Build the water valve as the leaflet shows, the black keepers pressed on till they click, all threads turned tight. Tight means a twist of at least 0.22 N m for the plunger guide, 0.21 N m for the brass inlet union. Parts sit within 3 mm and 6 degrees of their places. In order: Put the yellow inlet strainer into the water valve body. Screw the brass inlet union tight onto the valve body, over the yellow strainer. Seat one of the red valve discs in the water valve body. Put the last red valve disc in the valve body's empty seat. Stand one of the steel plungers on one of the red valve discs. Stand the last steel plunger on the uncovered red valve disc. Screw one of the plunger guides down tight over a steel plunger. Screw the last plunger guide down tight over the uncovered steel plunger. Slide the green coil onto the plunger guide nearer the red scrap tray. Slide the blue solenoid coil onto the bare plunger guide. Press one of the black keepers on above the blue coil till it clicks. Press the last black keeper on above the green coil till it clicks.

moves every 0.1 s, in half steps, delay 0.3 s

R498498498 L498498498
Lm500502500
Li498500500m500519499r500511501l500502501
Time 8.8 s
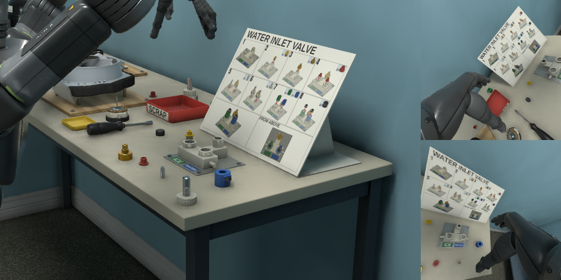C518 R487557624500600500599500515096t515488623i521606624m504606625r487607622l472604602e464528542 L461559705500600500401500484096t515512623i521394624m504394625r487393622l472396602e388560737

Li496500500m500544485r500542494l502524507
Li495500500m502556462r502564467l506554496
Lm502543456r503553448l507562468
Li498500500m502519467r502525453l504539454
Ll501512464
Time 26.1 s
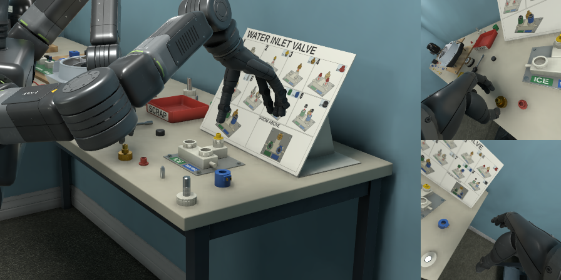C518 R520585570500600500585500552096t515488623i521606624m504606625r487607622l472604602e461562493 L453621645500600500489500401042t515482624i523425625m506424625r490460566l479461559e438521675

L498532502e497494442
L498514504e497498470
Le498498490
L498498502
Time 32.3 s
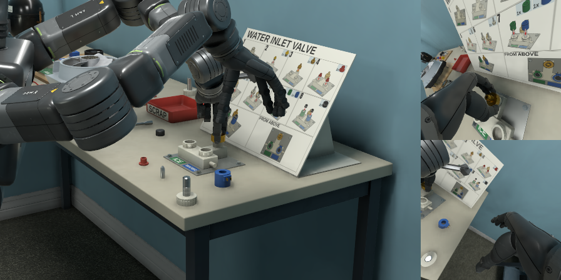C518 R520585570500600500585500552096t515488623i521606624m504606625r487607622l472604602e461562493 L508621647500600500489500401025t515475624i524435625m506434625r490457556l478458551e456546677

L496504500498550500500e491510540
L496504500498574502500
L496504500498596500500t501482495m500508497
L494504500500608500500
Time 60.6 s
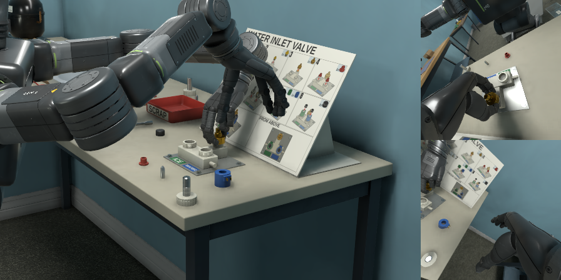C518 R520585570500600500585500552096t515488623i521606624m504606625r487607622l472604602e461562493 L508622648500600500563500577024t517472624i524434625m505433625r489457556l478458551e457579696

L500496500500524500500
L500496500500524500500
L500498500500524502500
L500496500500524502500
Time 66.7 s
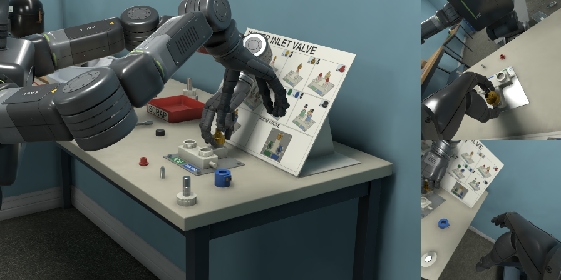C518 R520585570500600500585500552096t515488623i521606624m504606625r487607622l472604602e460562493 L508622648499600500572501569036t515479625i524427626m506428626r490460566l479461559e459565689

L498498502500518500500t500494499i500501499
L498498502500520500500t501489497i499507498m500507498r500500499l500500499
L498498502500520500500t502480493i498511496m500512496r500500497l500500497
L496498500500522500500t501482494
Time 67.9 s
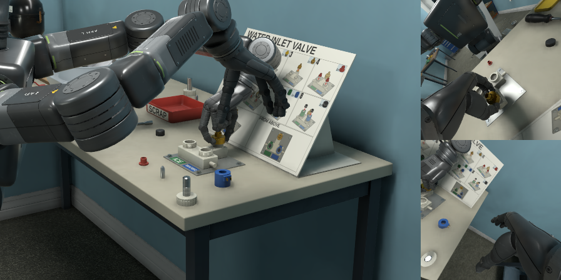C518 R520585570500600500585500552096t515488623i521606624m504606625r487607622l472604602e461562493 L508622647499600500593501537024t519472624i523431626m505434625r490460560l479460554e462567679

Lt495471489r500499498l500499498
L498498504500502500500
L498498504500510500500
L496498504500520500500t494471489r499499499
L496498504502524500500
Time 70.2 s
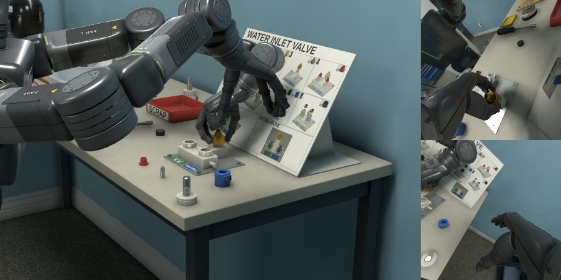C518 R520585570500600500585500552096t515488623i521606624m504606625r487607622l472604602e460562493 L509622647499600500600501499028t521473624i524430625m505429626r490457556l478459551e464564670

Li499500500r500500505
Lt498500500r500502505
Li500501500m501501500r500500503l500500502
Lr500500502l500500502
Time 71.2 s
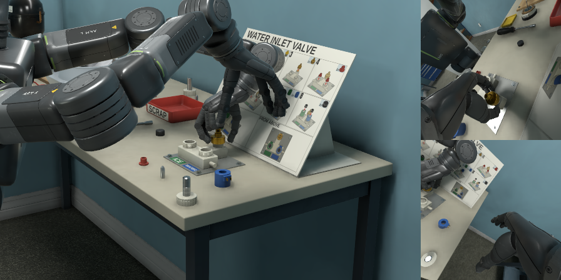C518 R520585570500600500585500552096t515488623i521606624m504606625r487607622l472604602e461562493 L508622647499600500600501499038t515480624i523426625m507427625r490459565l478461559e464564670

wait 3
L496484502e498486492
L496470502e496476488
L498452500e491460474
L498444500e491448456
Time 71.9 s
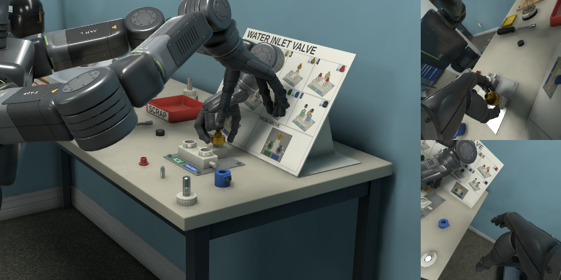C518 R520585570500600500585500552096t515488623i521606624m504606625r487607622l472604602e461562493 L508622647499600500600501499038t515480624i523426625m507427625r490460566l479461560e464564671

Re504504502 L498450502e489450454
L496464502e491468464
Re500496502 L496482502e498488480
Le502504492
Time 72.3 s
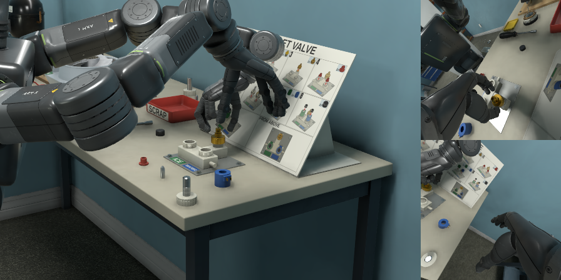C518 R520585570500600500585500552096t515488623i521606624m504606625r487607622l472604602e461562493 L508615647499600500600501499038t515480624i523426625m507427625r490460566l479461560e462556666

hold
hold
hold
Lt500503501i500496501m499504498
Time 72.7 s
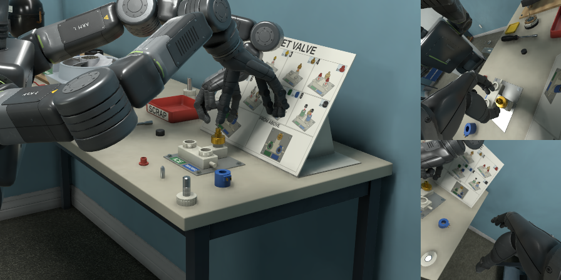C518 R520586570500600500585500552096t515488623i521606624m504606625r487607622l472604602e461562493 L508610647499600500600501499038t515480624i523426625m507427625r490460566l479461560e461551661

Lt499513502i497485502m498517488
L498498502t499524501i495475500m499529467
Lt500528498i493474497m500524458
Lt500521497i494482496m501512464
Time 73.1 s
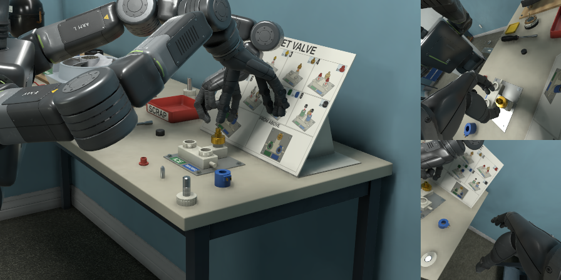C518 R520585570500600500585500552096t515488623i521606624m504606625r487607622l472604602e461562493 L508610647499600500600501499039t515480624i523426626m506427625r490460566l479461560e461551661

Lm501502480
L496498502t500504499
hold
hold
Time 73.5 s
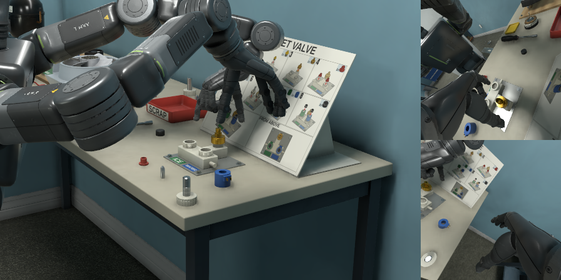C518 R520585570500600500585500552096t515488623i521606624m504606625r487607622l472604602e461562493 L508610647499600500600501499067t515508624i517397624m505456582r490460566l479461560e461551661

hold
L486494498t500496501i500510502
L468492495500498500500t500491501i500516502e487474528
L440490487500494500500t500489501i500517501e475460559
L414492480500490500500t500487500i500513500e466460583
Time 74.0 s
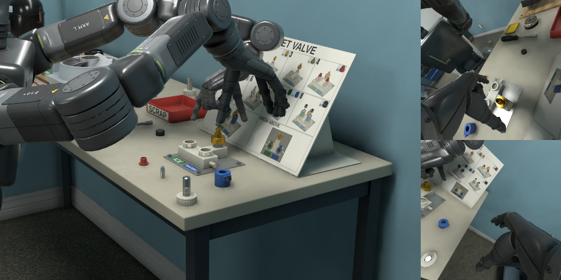C518 R520585570500600500585500552096t515488623i521606624m504606625r487607622l472604602e461562493 L508610647499600500600501499072t515512623i515394623m506456575r490460566l479461560e461551661

L389498472500488500500t500488500i500512500e462472597
L379508467498486500500t500487500i500513500e464496603
L377520467498486500500t500487500i500512500e474524599
L385532471500488500500t500488500i500511500e484542582
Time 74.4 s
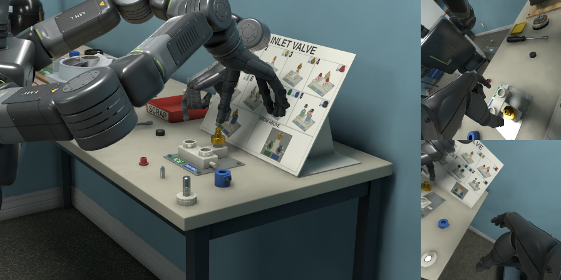C518 R520585570500600500585500552096t515488623i521606624m504606625r487607622l472604602e460562493 L497608644499600501600501502051t515501624i515413625m506456575r490460566l479461560e456543672

L409540478500490502500t500490500i500505500e495542552
L442542485498492502500t501491500i500504500e501540534
L468538493498494502500t501500500i500503500e506538520
L484530498t501496499i501509498m500500498r500500499l500500499e508534512
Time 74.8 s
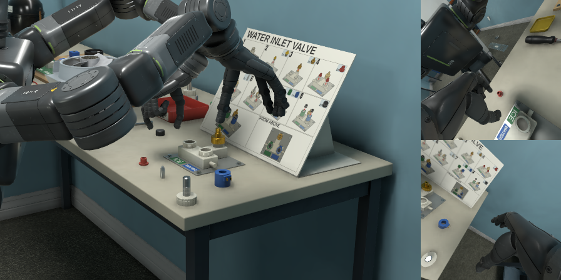C518 R520585570500600500585500552096t515488623i521606624m504606625r487607622l472604602e460562493 L475611638501600500599499510031t515487624i515426625m506456575r490460566l479461560e450545692

L494514500t500498500i500501500m500500499r500500501l500500501
Li500502500r500499500l500499500
Lt500493499i500505499m500500499r500500498l500500499
L498500502t499501500i499499500m500500501r499500500l501500500
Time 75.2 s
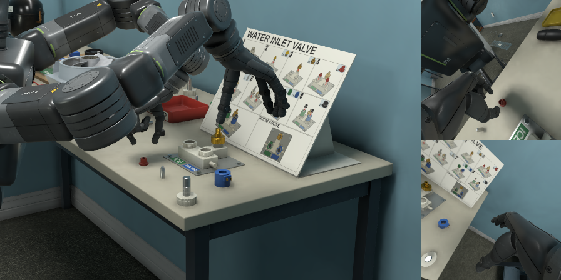C518 R520585570500600500585500552096t515488623i521606624m504606625r487607622l472604602e461562493 L464621635500600500599500515020t516480624i516432625m506456574r490460566l479461559e450552697

Lt499499500i499497500r500500501l500501500
Ll500500501
L500498502
hold
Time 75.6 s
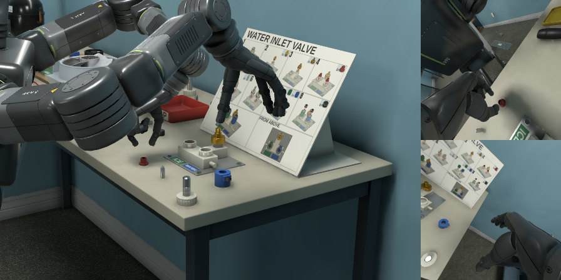C518 R520585570500600500585500552096t515488623i521606624m504606625r487607622l472604602e461562493 L464621635500600500599500515012t515474624i516437624m506457573r490460565l479461559e451553697

hold
L498500500
hold
hold
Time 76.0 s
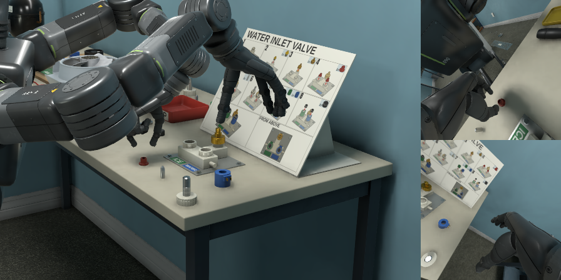C518 R520585570500600500585500552096t515488623i521606624m504606625r487607622l472604602e461562493 L465621636499600500599501516016t515475624i515432625m506456574r490459566l479461560e451553697

L498508502
L498520502
L498532502
L498534500500500498500
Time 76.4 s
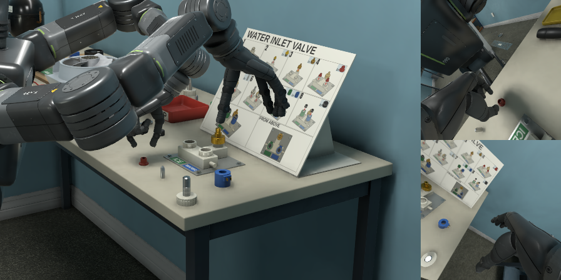C518 R520585570500600500585500552096t515488623i521606624m504606625r487607622l472604602e461562493 L465622635499600500599501516016t515475624i515432625m506456574r490459566l479461560e451553697

L498530500e506512498
L498520500e504504496
L498508502
hold
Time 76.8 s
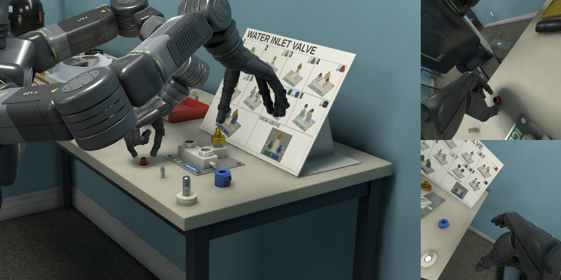C518 R520585570500600500585500552096t515488623i521606624m504606625r487607622l472604602e461562493 L465629635500600500599500516016t515475624i515432625m506456574r490459566l479461560e452557697

L498500502
hold
Lt500498500i500501500
Lt500496500i500503500
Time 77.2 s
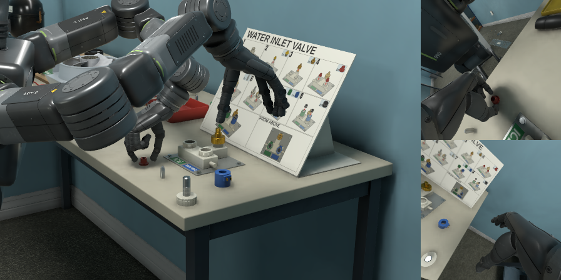C518 R520585570500600500585500552096t515488623i521606624m504606625r487607622l472604602e461562493 L465631636500600500599500515016t515475624i515432625m506456574r490459566l479461560e453557697

Lt500496500
Lt500496500i500503500
Lt500496500i500503500
Li500503500
Lt500497500i500504500
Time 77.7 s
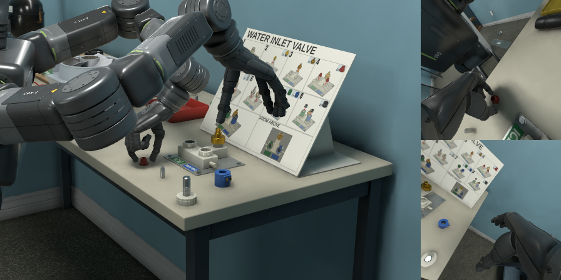C518 R520585570500600500585500552096t515488623i521606624m504606625r487607622l472604602e461562493 L465631636500600500599500516012t515472624i515434625m506457574r490459566l479461560e453557697

Lt500497500i500504500
Lt500497500i500504500
Lt500496500i500504500
Lt500499499i500502499
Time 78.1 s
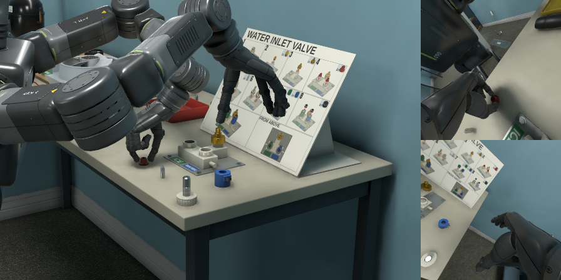C518 R520585570500600500585500552096t515488623i521606624m504606625r487607622l472604602e461562493 L465631636500600500599500515006t515468624i515437625m506457574r490459566l479461560e453557697

Lt501495498i501506498m500500498r500500498l500500498
Lt501490497i502509497m500500497r500500497l501500497
Lt501489497i501509497
L498496500i501509497m500500497r500500497l501499497
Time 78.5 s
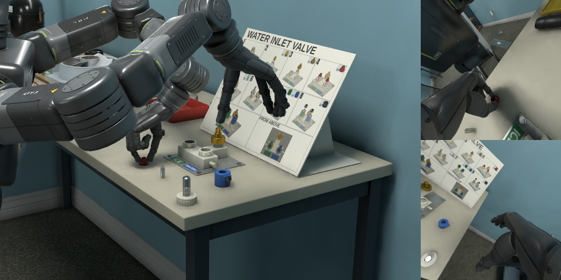C518 R520585570500600500585500552096t515488623i521606624m504606625r487607622l472604602e461562493 L465631636500600500599500515003t515466624i515439626m506457574r490459566l479461560e453557697

L500488500500498500500t501492498i501508498m500500497r500500497
L506476500t501496499i501504499m500500497l500500498
L526464499500494500500t500497499i500503499m500500497r500500497l500500498
L552454497500488500500m500500497e506488482
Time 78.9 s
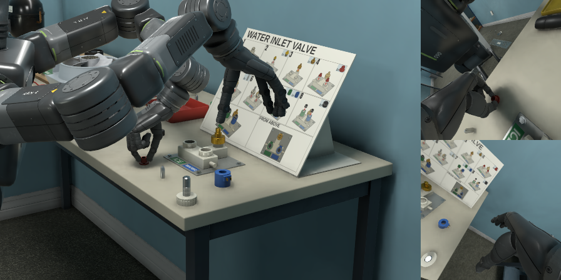C518 R520585570500600500585500552096t515488623i521606624m504606625r487607622l472604602e461562493 L465631635500600500599500516002t515465624i516441625m506456571r490460563l479461557e453557697

L578452494500484500500r500499498l500499499e515490466
L596454492500480500500e523498453
L602464490500480500500t501495499i501504499e529510445
L600472490500480500500t501494499i501505499e531516439
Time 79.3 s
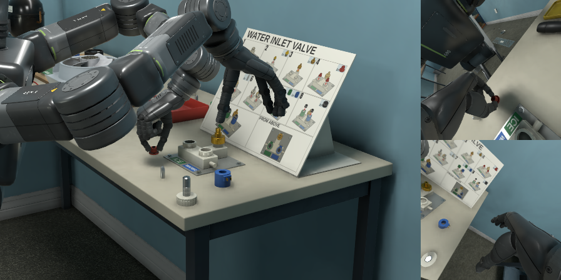C518 R520585570500600500585500552096t515488623i521606624m504606625r487607622l472604602e460562493 L473622635500600500598500522003t515466624i516440625m507456567r490460560l479460554e453556695

L580488492500484498500t501493498i501507498m500499499r499499499l500500499e527526449
L556502497500488498500t501492498i501508498m500499498r499499498l500499498e523534463
L532510499500492498500t501491497i501509497m500500497e516528478
L514516502t501490497i502510497m500500498r500499498
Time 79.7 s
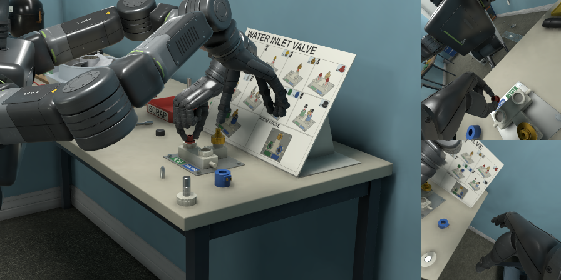C518 R520585570500600500585500552096t515488623i521606624m504606625r487607622l472604602e461562493 L492616633499600500594501534003t515466624i516440625m507456566r490459559l479459554e458556684

L504510500t501494498i501507498m500500498l500500499
Lt500497499i500504499m500499500
Lm500500502r500500501l501501501
Lr500501502l501501502
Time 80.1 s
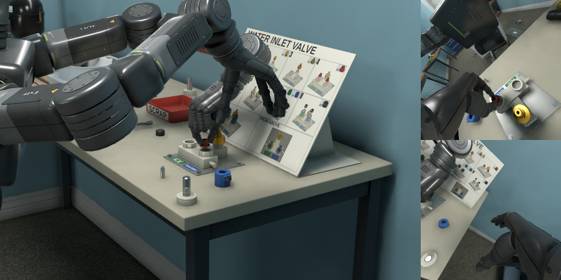C518 R520586570500600500585500552096t515488623i521606624m504606625r487607622l472604602e461562493 L501618632499600500592501540002t515465624i516440625m507455564r490458557l478458552e462562679

Lm500501502
hold
hold
L496498502500498500500
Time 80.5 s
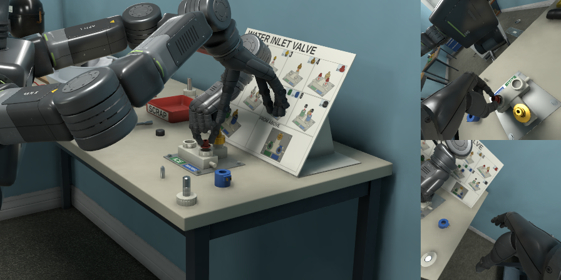C518 R520585570500600500585500552096t515488623i521606624m504606625r487607622l472604602e460562493 L501618632500600500592500540003t515466624i516440625m507455565r490458558l479459553e462562679

hold
hold
L498496502
hold
L498500502
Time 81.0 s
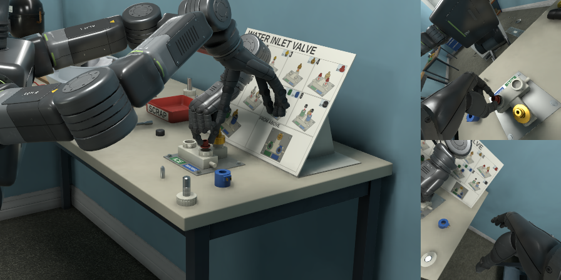C518 R520585570500600500585500552096t515488623i521606624m504606625r487607622l472604602e460562493 L500619632500600500591500541003t515466624i516440625m507456566r490458559l479459553e462562679

L498508502
L498514502
L498514500
L498510500
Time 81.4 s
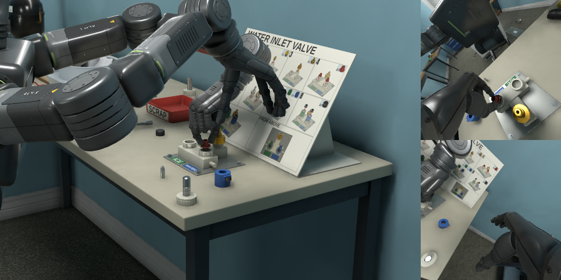C518 R520585570500600500585500552096t515488623i521606624m504606625r487607622l472604602e460562493 L501619632500600500591500541003t515466624i516440625m507456566r490458559l479459553e462562679

hold
Lt502495499i501505498m500500501r500500501
Lt502494499i501506498m499500500r500499500
Lt502492498i501507498m500499499r500499499l500499499
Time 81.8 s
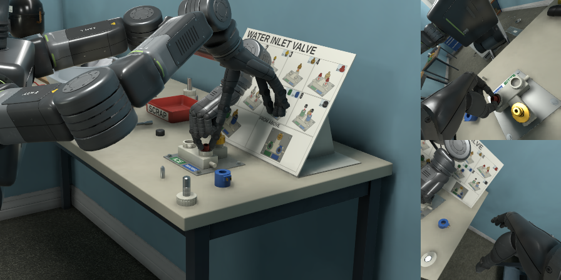C518 R520585570500600500585500552096t515488623i521606624m504606625r487607622l472604602e460562493 L501621632500600500591500541003t514466624i516440625m507456566r490458559l479459553e462564679

Lt501496499i500503499m500500499r500500499l500500499
Lt500500499i500499500m501500500r500501500l500501500
Lt500501500l500501501
Lt500502500i500498500
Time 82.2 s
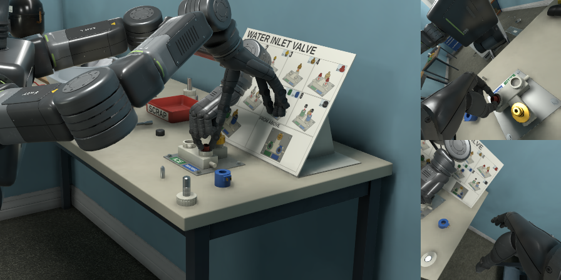C518 R520585570500600500585500552096t515488623i521606624m504606625r487607622l472604602e461562493 L501621632500600500591500541003t514466624i516441625m506456565r490457558l478459553e462564679

Lt500502500i500498500
Lt500503500i499497500
Lt500506500i499492500m499501503r500500502l501500502
Lt501506500m499501505r500500504l501501503
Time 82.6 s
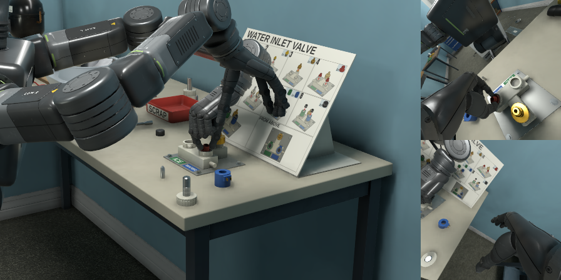C518 R520585570500600500585500552096t515488623i521606624m504606625r487607622l472604602e461562493 L501621632500600500591500541006t514468624i516439625m507456566r490459559l478460553e462564679

Lm499500504l501502503
Lm500499504r500499503l501501503
Lm500500502r500500502l500500502
Lm500500502r500500502
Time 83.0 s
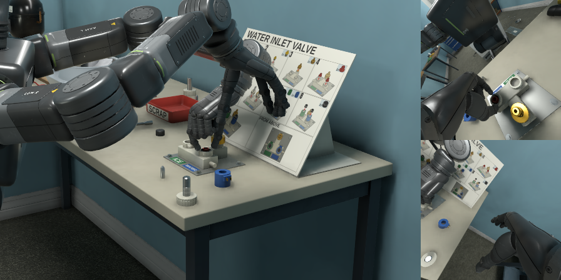C518 R520585570500600500585500552096t515488623i521606624m504606625r487607622l472604602e461562493 L501622632500600500591500541014t514474624i515432625m507457569r490459561l479461556e462564679

Lm500500502l500500501
Lm500500502r500501501l500500502
L496490502m500500502r500501501
L496478504500496500500r500501501
L494462512500484500500r500501501
L491444528498464498500r500500501e475470551
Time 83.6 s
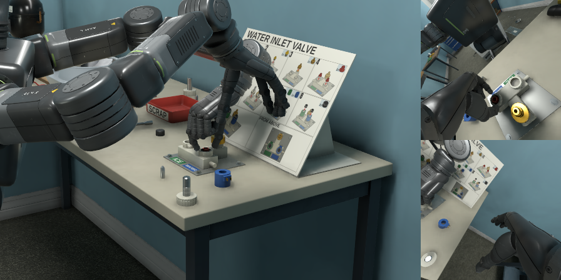C518 R520585570500600500585500552096t515488623i521606624m504606625r487607622l472604602e460562493 L501622632500600500591500541016t515475624i515430625m507457573r490459564l479461559e462564679

L483434556496444496500e450462593
L474436589494430496500e427482630
L466446611494420494500e403502648
L465458619494418494500
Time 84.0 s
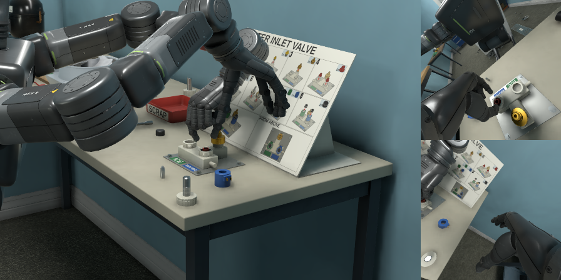C518 R520585570500600500585500552096t515488623i521606624m504606625r487607622l472604602e460562493 L500614634500600500585500552016t515475624i515430625m507457574r490460566l478461560e459560685

L465468621496420492500
L463476623498420492500
L463482621500422492500e366510581
L465486621500422492500
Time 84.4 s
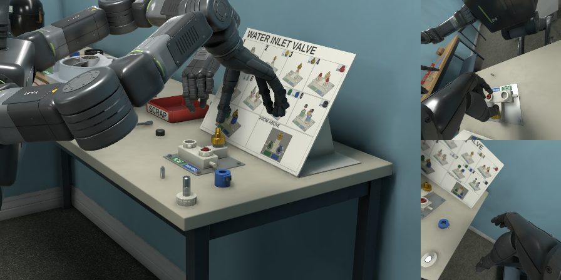C518 R520585570500600500585500552096t515488623i521606624m504606625r487607622l472604602e461562493 L495603655505600497545500589016t515475624i515430625m507457574r490460566l479461560e440558714

L465488623502420492500
L465492623502422492500
L465494619504422494500
L465496621506420496500
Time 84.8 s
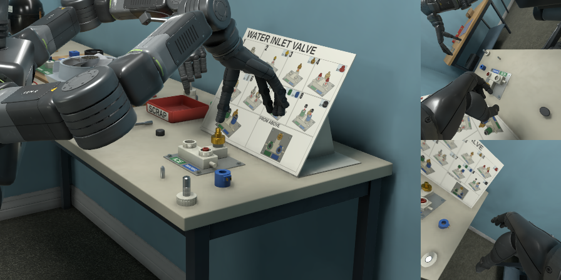C518 R520585570500600500585500552096t515488623i521606624m504606625r487607622l472604602e460562493 L488599681512599501489500599016t515475624i515430625m507457574r490460566l479461560e412561732

L467498621506420496500
L467500619506422496500
L467500619506422498500
L467502619506422500500
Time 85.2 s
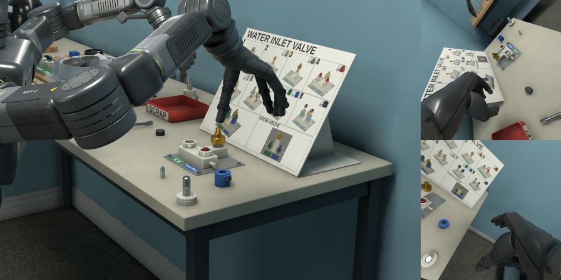C518 R520585570500600500585500552096t515488623i521606624m504606625r487607622l472604602e461562493 L481598708514598511436500577016t515475624i515430625m507457574r490460566l479461560e389571739

L469506621504420500500
L469510621502420500500
L469512621502422502500
L469514621502422502500
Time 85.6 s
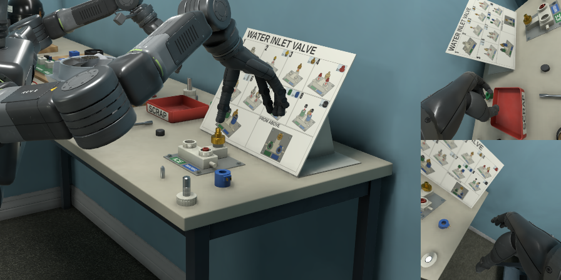C518 R520585570500600500585500552096t515488623i521606624m504606625r487607622l472604602e461562493 L474599734507598520404500530016t515475624i515430625m507457574r490460566l479461560e377579739

L471520621502420502500
L471526619502420502500
L473536617502420502500
L474546607502422502500
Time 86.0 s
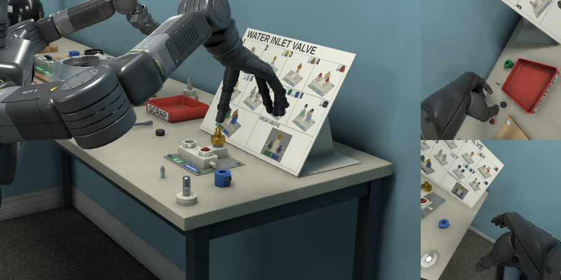C518 R520585570500600500585500552096t515488623i521606624m504606625r487607622l472604602e461562493 L467602760494598520404500472016t515475624i515430625m507457574r490460566l479461560e373581739

L478552587502430502500
L485552558502446502500
L493546530502462502500
L496536512502474500500
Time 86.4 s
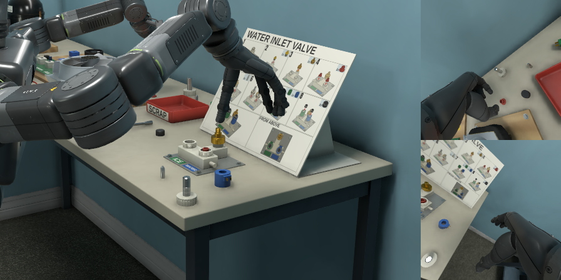C518 R520585570500600500585500552096t515488623i521606624m504606625r487607622l472604602e461562493 L461610785483598513435499424016t515475624i515430625m507457574r490460566l479461560e378579739

L498520502502486500500
hold
hold
hold
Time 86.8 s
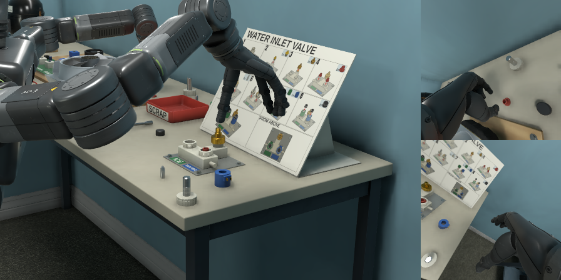C518 R520585570500600500585500552096t515488623i521606624m504606625r487607622l472604602e461562493 L458621793479598508462500408016t515475624i515430625m507457574r490460566l479461560e384578739

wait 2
L502496494
hold
L500496494
hold
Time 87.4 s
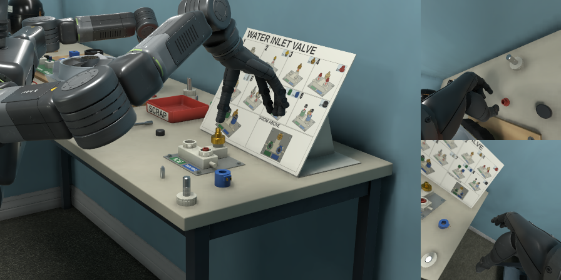C518 R520585570500600500585500552096t515488623i521606624m504606625r487607622l472604602e461562493 L458622794479597508464500407016t515475624i515430625m507457574r490460566l479461560e385578739

hold
L498498498
L496508496
L496518492500498500500
